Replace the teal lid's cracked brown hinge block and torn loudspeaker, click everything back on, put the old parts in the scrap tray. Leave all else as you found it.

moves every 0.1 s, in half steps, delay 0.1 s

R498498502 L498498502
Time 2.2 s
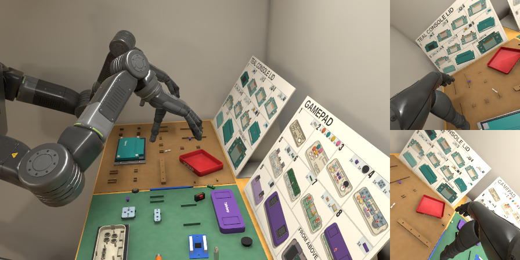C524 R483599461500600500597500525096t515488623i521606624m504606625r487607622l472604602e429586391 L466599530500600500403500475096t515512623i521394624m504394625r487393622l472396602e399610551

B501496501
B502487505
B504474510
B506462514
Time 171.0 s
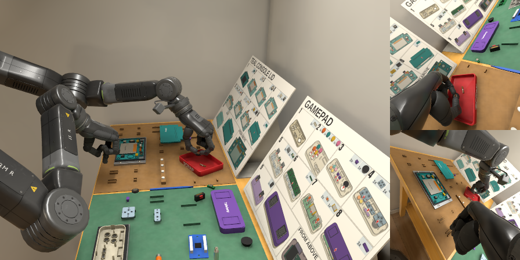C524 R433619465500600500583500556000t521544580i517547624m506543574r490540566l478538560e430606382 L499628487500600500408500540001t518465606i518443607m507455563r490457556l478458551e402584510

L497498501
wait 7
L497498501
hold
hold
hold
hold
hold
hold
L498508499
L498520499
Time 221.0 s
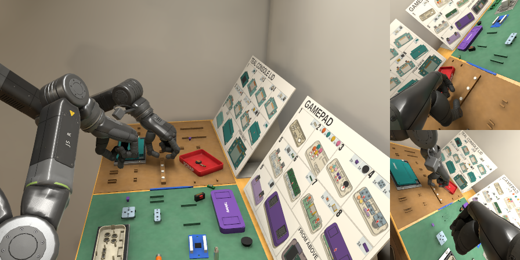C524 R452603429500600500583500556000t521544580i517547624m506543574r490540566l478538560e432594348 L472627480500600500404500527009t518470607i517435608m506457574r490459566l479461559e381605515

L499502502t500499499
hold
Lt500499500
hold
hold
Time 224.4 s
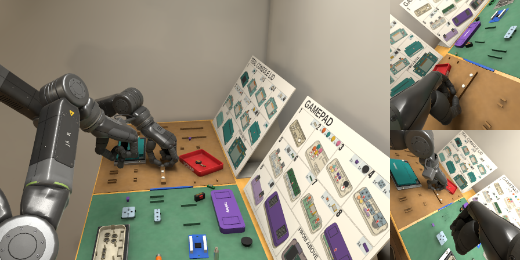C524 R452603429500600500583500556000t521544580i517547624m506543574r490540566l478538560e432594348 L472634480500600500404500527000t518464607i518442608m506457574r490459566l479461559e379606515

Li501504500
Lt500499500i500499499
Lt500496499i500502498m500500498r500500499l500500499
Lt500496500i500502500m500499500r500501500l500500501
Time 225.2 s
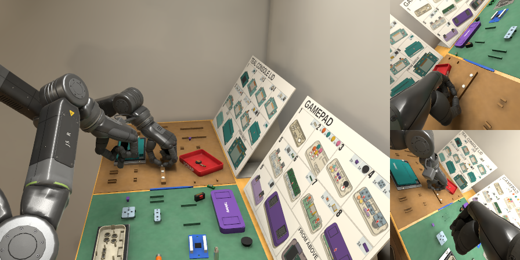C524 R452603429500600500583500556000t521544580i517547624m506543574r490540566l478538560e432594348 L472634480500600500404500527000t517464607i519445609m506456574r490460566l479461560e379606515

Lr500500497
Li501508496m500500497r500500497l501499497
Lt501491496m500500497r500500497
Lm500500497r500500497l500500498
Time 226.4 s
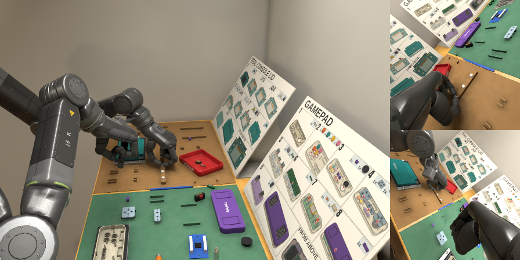C524 R452603429500600500583500556000t521544580i517547624m506543574r490540566l478538560e432594348 L472634480500600499404500527000t518465607i519446608m506456564r490459557l478459552e378610509

Lt500493496i501506496
Lt500494497i501505497r500498499
Lt500496498i501504498
hold
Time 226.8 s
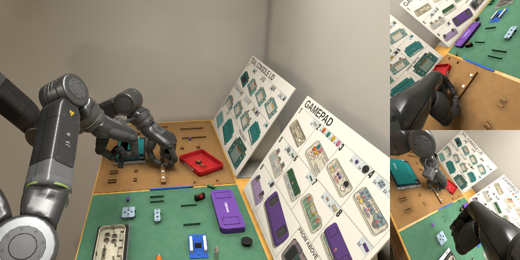C524 R452603429500600500583500556000t521544580i517547624m506543574r490540566l478538560e432594348 L472634480500600500404500527000t517465607i519446608m506455563r490458556l478458551e378612501

hold
L499494502m500500501r500500501
L499490502l501501501
L499484502t500497498i500503498m500501502e506492516
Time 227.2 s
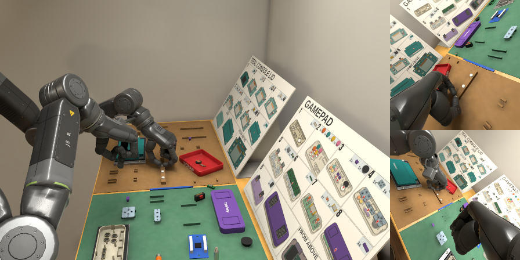C524 R452603429500600500583500556000t521544580i517547624m506543574r490540566l478538560e432594348 L472634480500600500404500527000t517465607i519446608m506455563r490457556l478458551e378612501

L496478502m500501502r500501502l501501502e507488526
L491472511m500501502e503486538
L480468523m500500502r500501502e494484552
L461472544i500502499l500500501e478484576
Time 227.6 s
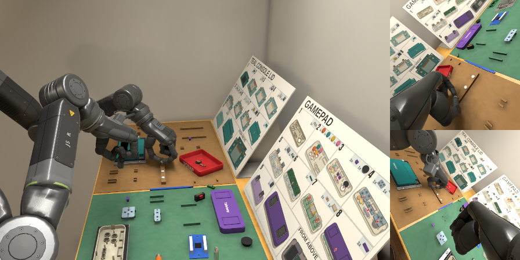C524 R452603429500600500583500556000t521544580i517547624m506543574r490540566l478538560e432594348 L472630480500600500404500527000t517465607i519446608m506456565r490458558l479459553e379610506

L443476563m500500502e457490582
L432484577m500500501
L425488582i501504498
L426490585t500496498m500500499r500500499
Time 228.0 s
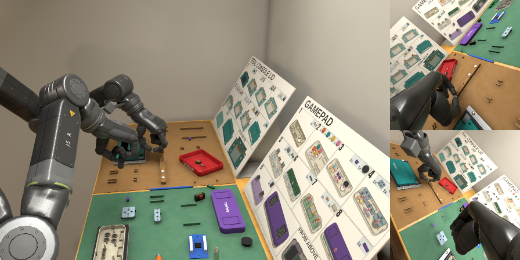C524 R452603429500600500583500556000t521544580i517547624m506543574r490540566l478538560e432594348 L462626491501600500404501527000t517465606i519445608m506456567r490458559l478459554e371609520

L426494585t500495498i501505498m500499498l500500499
L426498585r500499498l500499498
L427500584i501505497m500499498
L432502577m500500498r500499498
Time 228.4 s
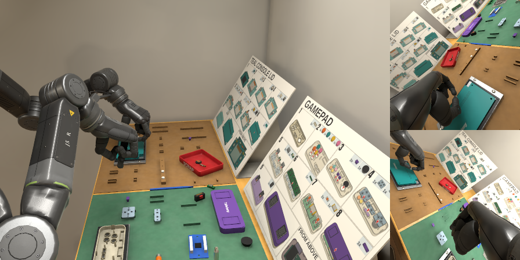C524 R452603429500600500583500556000t521544580i517547624m506543574r490540566l478538560e432594348 L448625507501600500404501527000t517465607i519446608m506455565r490458558l478459553e356608531

L439504570t501495497l500500499
L450508556
L463510545
L477512528
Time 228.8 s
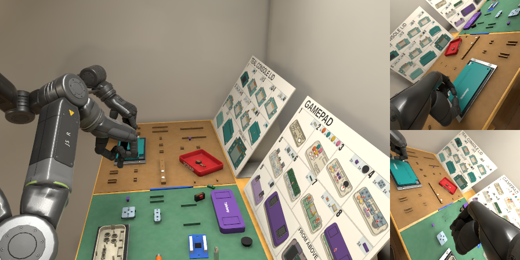C524 R452603430500600500583500556000t521544580i517547624m506543574r490540566l478538560e432594348 L436626521501600500404501527000t517465607i519446608m506455563r490457556l478458551e342606538

L489512512
L496510502
hold
hold
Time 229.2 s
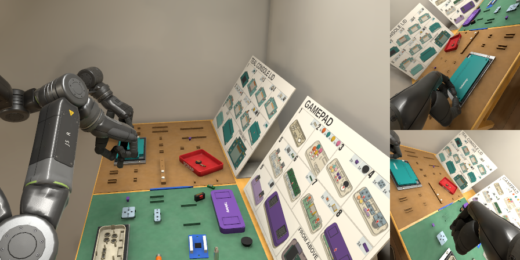C524 R452603429500600500583500556000t521544580i517547624m506543574r490540566l478538560e432594348 L433628525500600500404500527000t517465607i519446608m506455563r490457556l478458551e337605539

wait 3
L501498498
L502498497
hold
hold
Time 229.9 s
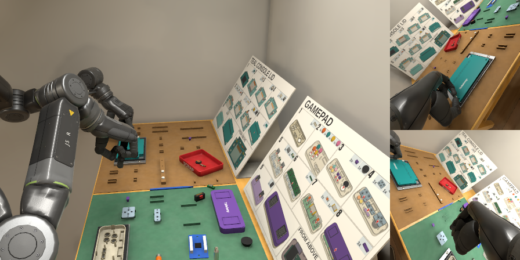C524 R452603430500600500583500556000t521544580i517547624m506543574r490540566l478538560e432594348 L433628525500600500404500527000t517465607i519446608m506455563r490457556l478458551e337605539

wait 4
L498504499
L499508497
L499512497
L498512499
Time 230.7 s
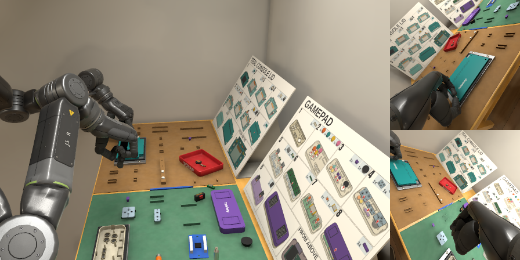C524 R452603430500600500583500556000t521544580i517547624m506543574r490540566l478538560e432594348 L433630524500600500404500527000t517465607i519446608m506455563r490457556l478458551e337605539

hold
hold
hold
hold
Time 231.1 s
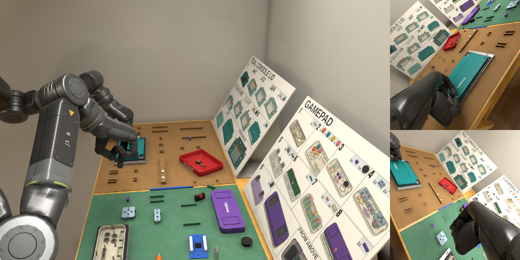C524 R452603430500600500583500556000t521544580i517547624m506543574r490540566l478538560e432594348 L433631524500600500404500527000t517465607i519446608m506455563r490457556l478458551e337606539

L501500498t501496498i500503498
Lt500499499i500501499
Lt500501500i500499500
Lt500502500
L498498499t500503500i500498500
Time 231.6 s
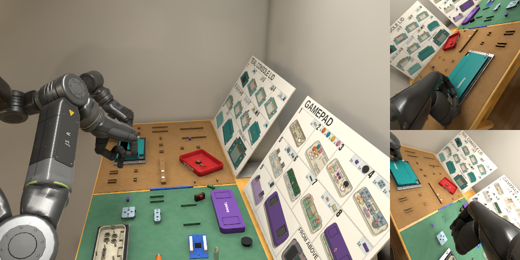C524 R452603430500600500583500556000t521544580i517547624m506543574r490540566l478538560e432594348 L433631524500600500404500527000t517465606i519446607m506455563r490457556l478458551e337606538

Li499494500m500501504r500502502l500501501
Lt500500501m500501507r500501504l500501503
Lt500499500m500502507
Lm500500506r500501507l501501506
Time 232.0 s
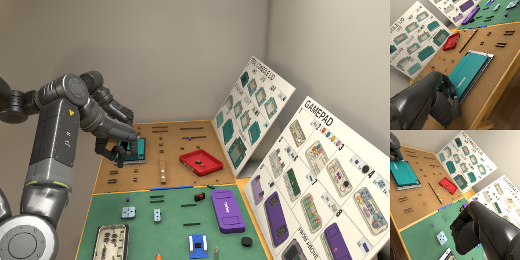C524 R452603429500600500583500556000t521544580i517547624m506543574r490540566l478538560e432594348 L433631524500600500404500527005t517468606i519441607m506456567r490459558l478459552e336606538

Lm500500504r500501505l501501503
Lr500501505l500500503
Lm500500502l500500502
hold
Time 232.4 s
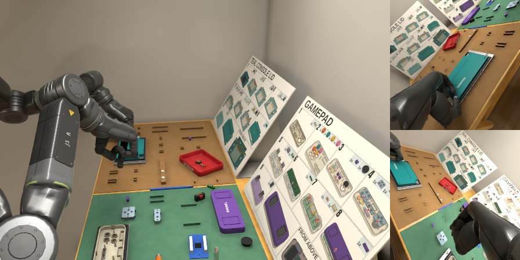C524 R452603429500600500583500556000t521544580i517547624m506543574r490540566l478538560e432594348 L433631524500600500404500527004t517467606i518439608m506457573r490460565l478460557e336606538

Ll501501502
L500496500
L500492500
L500490500
L501494503
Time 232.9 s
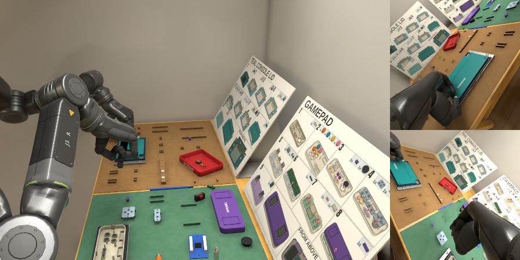C524 R452603429500600500583500556000t521544580i517547624m506543574r490540566l478538560e432594348 L433631524500600500404500527004t517467606i518439608m506457574r490460566l479461559e337606539

L501498506
hold
hold
hold
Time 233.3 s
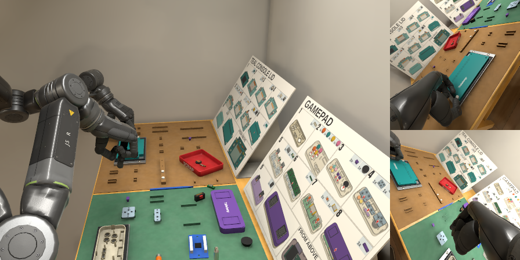C524 R452603430500600500583500556000t521544580i517547624m506543574r490540566l478538560e432594348 L433630525500600500404500527004t517467606i518439608m506457574r490460566l479461559e337605539

Lt500495500i500505500
hold
L498498499
Li500505500
Li500505500
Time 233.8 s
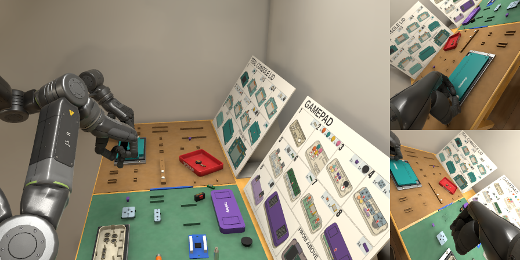C524 R452603429500600500583500556000t521544580i517547624m506543574r490540566l478538560e432594348 L433630525500600500404500527000t517462606i519444608m507457574r490460566l479461559e337605539

Lt500499500
Lt500498500i500503500
Lt500496500
L500502500t500496500
L500508500t500499499i500502498
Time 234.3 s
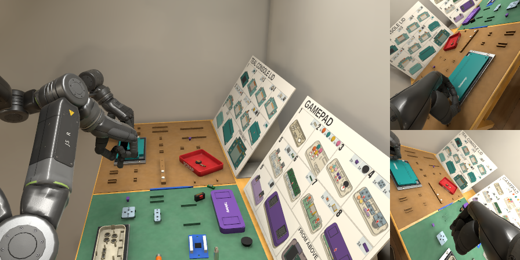C524 R452603429500600500583500556000t521544580i517547624m506543574r490540566l478538560e432594348 L433630525500600500404500527000t517461607i519448608m507457574r490460566l479461559e337605539

L499512497t501498498i501504497m500500498r500500498l500500498
L499514497i501503498m500500497r500500497l500500497
L498516499t501493496i501508496m500500497
L498518499t502487493i502512493m500500497r500500497l501500497
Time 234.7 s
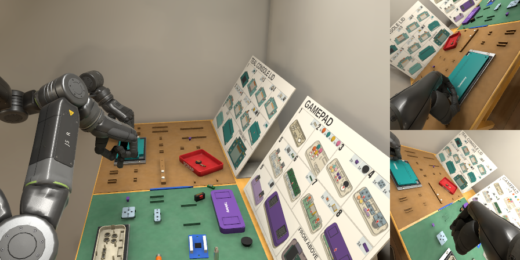C524 R452603429500600500583500556000t521544580i517547624m506543574r490540566l478538560e432594348 L433631525501600500404501527000t517460605i519449607m507457572r490460564l479461558e336606539

L498520499t502485492i501514492m500500497r500500497
Li500511494m500500497l501499498
L499512502i501512493m500500497r500500497l500499498
L499504502i502513492m500500497l500500498
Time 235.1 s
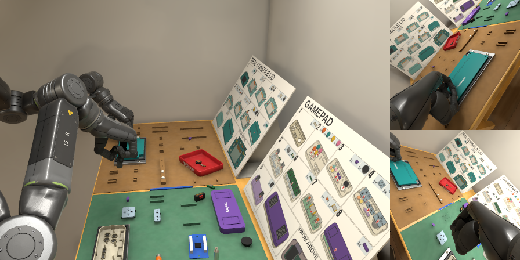C524 R451603429500600500583500556000t521544580i517547624m506543574r490540566l478538560e432594348 L433632525501600500404501527000t515459604i520450606m507457569r491460561l479461555e336606538

L499494502m500500497r500500497l500500498
L499484502m500500497r499499498l500499498e506500499
L499482502m500499498
Li502512492m500499498r499499499
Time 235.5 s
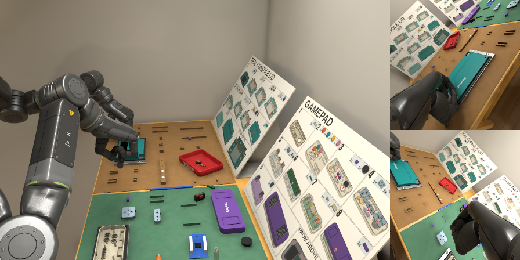C524 R452603430500600500583500556000t521544580i517547624m506543574r490540566l478538560e432594348 L433631525500600500404500527000t515459605i520451607m507457565r490460558l479460552e337606539

Lt504487492i502511492m500499499r500499499l500499499
Lr500498499
L500498500
hold
Ll500500501
Lt503492495i501507495m500499498r500499498l500499499
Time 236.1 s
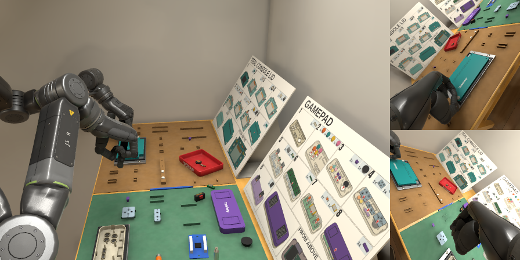C524 R452603430500600500583500556000t521544580i517547624m506543574r490540566l478538560e432594348 L433629525500600500404500527000t515459606i520451607m507456563r490457556l478458551e337606539

Rt500500502i500504501 Lt503496498i501503498m500499497l500499498
Rt499498517i499513503 Lt502500500i500499500m500499498
Rt497482538i497535504 Lt502500499m500501502r500501502l501501502
Rt494454541i497548502 Lm500501505r500501503l501502503
Rt495450527i498547498l501501500 Lm500501505r500501504l501502504
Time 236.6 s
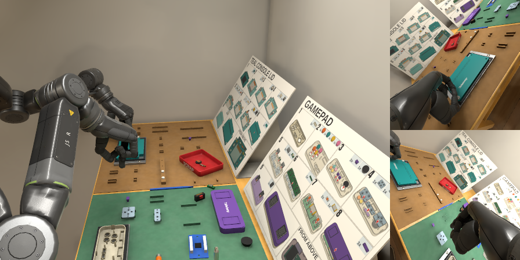C524 R452603429500600500583500556000t521544589i517551626m506543574r490540566l478538560e432594348 L433629525500600500404500527000t516460606i520449608m507455561r490457555l478457549e337606539

Rt497462508i500529496 Lm500500504r500501503
Rt499482498i500514497 Ll500500502
Rt500492498i501508498 Lm500500502l500500501
Lr500500501
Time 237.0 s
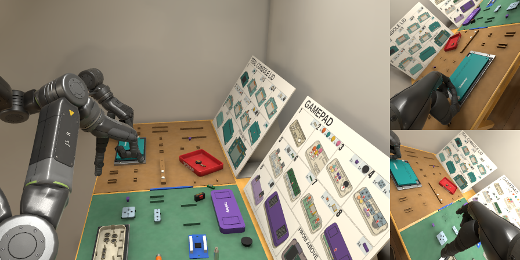C524 R452603429500600500583500556065t515492624i515601625m506543574r490540566l479539560e432594348 L433629525500600500404500527000t517460605i520449608m507456567r490459559l479460554e337606539

Ri500503499 Li500501499
hold
R504498505500498500500t500505502i500490502 L500488500
R512500518t500511502i500489502 L500474500500498500500
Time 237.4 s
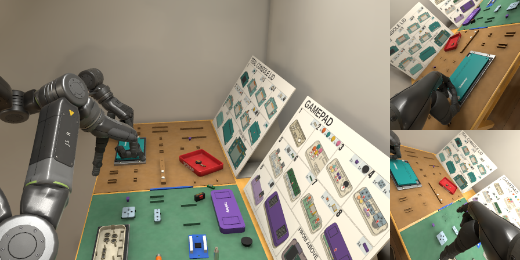C524 R452603429500600500583500556072t515488623i515606624m506543574r490540566l479539560e432594348 L433629525500600500404500527000t517460605i520449607m507456568r490459560l478460554e337606539

R525502538500494500500t500511501i500489501 L502450501500490500500t501502504i500498504l501500501
R539506560500492500500t500512500i500489494 L503428502500478500500t501520517i496479517m500501503r500500502l501501502
R551514575500490500500i500489490 L508412506500470500500t498542519i496454518m500501505r500501505l501502503
R556522586501490498500i500489484 L517408511500466500500t498547512i497449509m500500505l500502503
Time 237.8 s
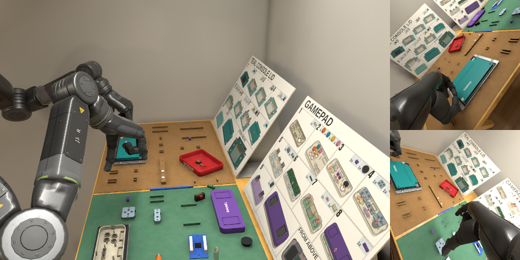C524 R456604436500600500581500559053t515499626i515591625m506543574r490540566l479539560e435595354 L433621525500600500402500521000t517464611i519444614m507456569r490459561l479460555e340604540

R557534587501490498500t500501498i501490487 L525420517500468500500t499532502i499466499m500500504r500501503
R556548586501490498500t500504494i501490492 L528438519502472501500t499516498r500500502l500500502
R549560574501490498500t500510486i501490497 L525460519502480501500
R539570557501490498500t500511483i501490499 L520478516500486500500
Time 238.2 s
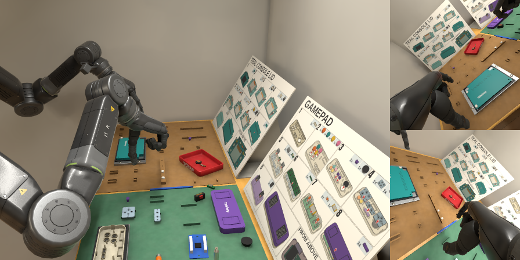C524 R467610453500600499577501564039t516505624i516576608m506543574r490540566l479539560e438596367 L437606529500600500400500500069t516510624i516395624m507457574r490460565l479462558e349600542

R526570537501490498500t501510487i501495500 L513490509500492500500
R514564522501492498500t501509494i501495500
R504552508t501510498i500496500
R502536501503498499500t501511499i500496500
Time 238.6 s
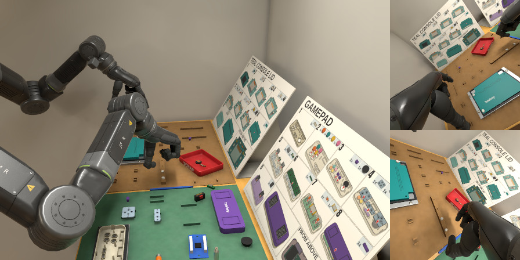C524 R473623462500600499572501569022t517518607i517567608m506543574r490540566l479539560e437598373 L441603531500600500400500493072t515512623i516394623m507457575r490459566l479462559e354599542

R499520497t501509500
Rt500501500
Rt500501498i501493497m500500498r500500498l500500498
R498498499t500499500i500499500m500501500r499500500l500499500
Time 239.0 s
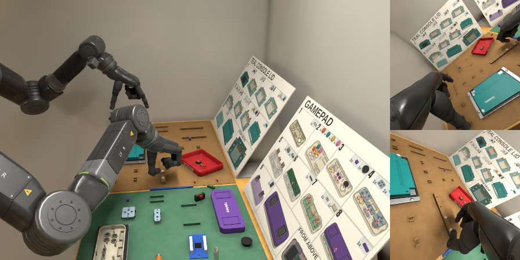C524 R474629463500600500572500570009t517529607i518564608m506543574r490540566l479539560e435600372 L440603531500600500400500493072t515512623i516394623m507457575r490459566l479462559e354599542

Ri500499500m500500501r500500501
Rt501506499i501497499m500500499r500500499l501500499
Rt500502500i500502500m500500501r501500500l501500500
R499498497
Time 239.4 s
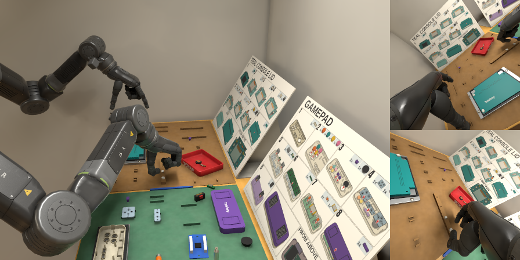C524 R474629463500600500572500570008t517529606i518561607m506543574r490540566l479539559e435600372 L441603531500600500400500493072t515512623i516394623m507457575r490459566l479462559e354599542

R501498496r500500501l500500501 L497496498
hold
hold
hold
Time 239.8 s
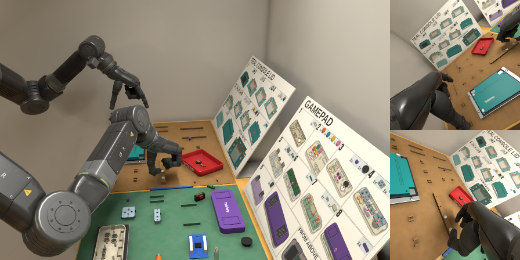C524 R474629462500600500572500570007t517531606i518563607m506544574r490540566l479539559e435600372 L440603531500600500400500493072t515512623i516394623m507457575r490459566l479462559e353599542

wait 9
R497506498
R498516496
R498522496
R499518497
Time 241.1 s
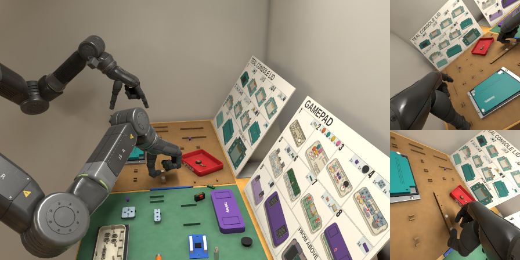C524 R474631462500600500572500570008t517531606i518563607m506544574r490540566l479539560e435601372 L440603531500600500400500493072t515512623i516394623m507457575r490459566l479462559e353599542

R498512499
R498508499
hold
hold
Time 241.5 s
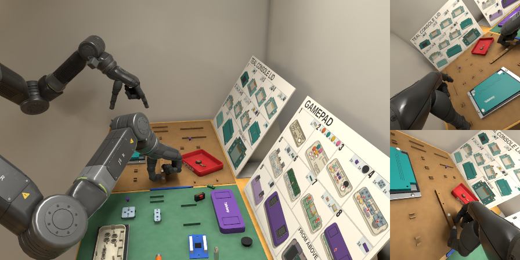C524 R474634462500600500572500570008t517531606i518563607m506544574r490540566l479539560e434602371 L440603531500600500400500493072t515512623i516394623m507457575r490459566l479462559e353599542

hold
Rt500505500i500496500
hold
Ri500496500
Ri500496500
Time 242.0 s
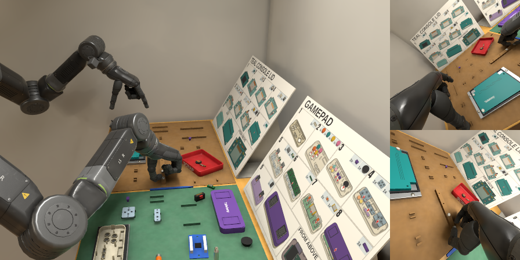C524 R474634462500600500572500570002t517535606i518560607m506544574r490540566l479539560e433602371 L440603531500600500400500493072t515512623i516394623m507457575r490459566l479462559e353599542

Rt500501500i500496500
Rt500496500i500496500
Rt500496500i500495500
Ri501496500
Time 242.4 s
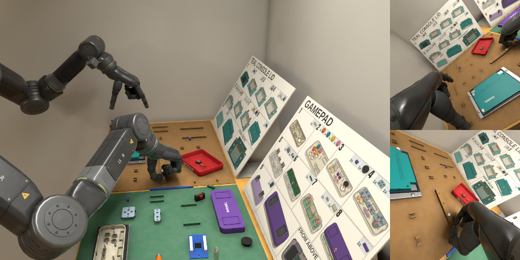C524 R474634462500600500572500570001t517534606i519556608m506544574r490540566l479539560e433602371 L440603531500600500400500493072t515512623i516394623m507457575r490459566l479462559e353599542

Ri501496500
Rt500503499i500499499m500500499
Rt501506498i501497497m500500497r500500497l500501498
Rt501509496i501494495l501500497
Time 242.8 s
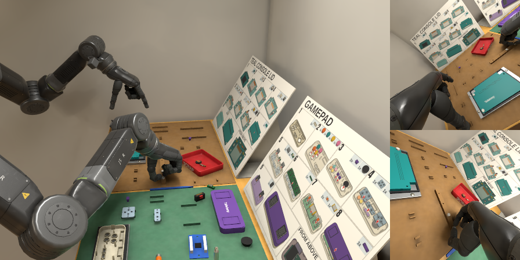C524 R474634462500600500572500570000t517533606i519553608m506544574r490540566l479539560e434602371 L440603531500600500400500493072t515512623i516394623m507457575r490459566l479462559e353599542

Rm500500497r500500497l501500497
Rt501509496i501492496m500500497r500500497l501501497
Rm500500497r500500497l501500498
Rm500500497r500500497l500500498
